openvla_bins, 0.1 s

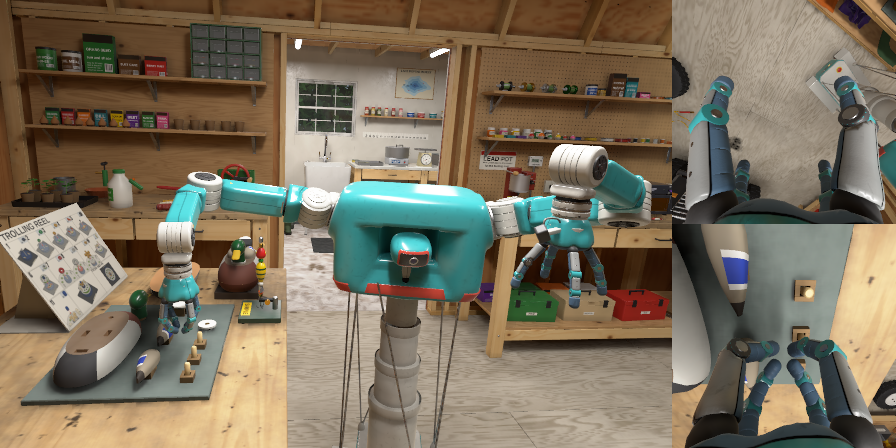R -354 236 1001, -3 97 23, 79 17 -59, 16, tips 0 -16 121, 14 0 120, 0 14 120, -14 0 120. L 396 110 780, -4 97 22, -99 -7 12, 126, tips 0 73 123, 73 0 123, 0 -73 123, -73 0 123. Base. Camera 569, 4 -97 -23

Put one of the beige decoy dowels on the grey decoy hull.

135 131 114 128 128 128 36 128 130 128 127 128 128 128 127 128 129 128 128 128 128 128 128 128 128 255 128 128 128 128 128 128 128 128 128 128 128 128 128 128 128
